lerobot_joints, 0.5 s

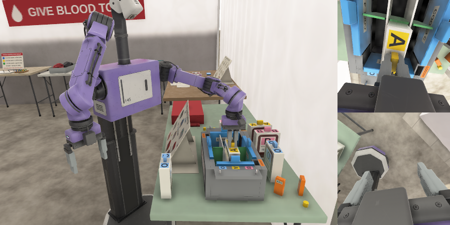R joints 157 -14 -37 124 48 -58 -39, 375 -406 323, 0 0 -100, 0 -100 0, 94. L joints 71 30 111 79 -68 -120 -145, 581 152 225, 1 0 -100, 78 63 0, 14. Torso joints 780. Base. Camera 1016 -671 724, -66 66 -36, 72 69 -5
{"right_j1.pos": 157.0, "right_j2.pos": -13.8, "right_j3.pos": -37.2, "right_j4.pos": 124.0, "right_j5.pos": 48.3, "right_j6.pos": -58.0, "right_j7.pos": -39.1, "right_grip.pos": 100, "left_j1.pos": 71.2, "left_j2.pos": 30.2, "left_j3.pos": 110.6, "left_j4.pos": 79.4, "left_j5.pos": -67.7, "left_j6.pos": -119.7, "left_j7.pos": -145.0, "left_grip.pos": 15, "t1.pos": 780.4, "forward.pos": 0.0, "left.pos": 0.0, "turn_left.pos": 0.0}

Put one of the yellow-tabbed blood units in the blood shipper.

{"right_j1.pos": 157.1, "right_j2.pos": -13.9, "right_j3.pos": -37.3, "right_j4.pos": 124.1, "right_j5.pos": 48.2, "right_j6.pos": -58.1, "right_j7.pos": -39.1, "right_grip.pos": 100, "left_j1.pos": 69.2, "left_j2.pos": 30.0, "left_j3.pos": 110.0, "left_j4.pos": 78.7, "left_j5.pos": -70.6, "left_j6.pos": -116.7, "left_j7.pos": -147.2, "left_grip.pos": 0, "t1.pos": 779.9, "forward.pos": 0.0, "left.pos": 0.0, "turn_left.pos": 0.0}
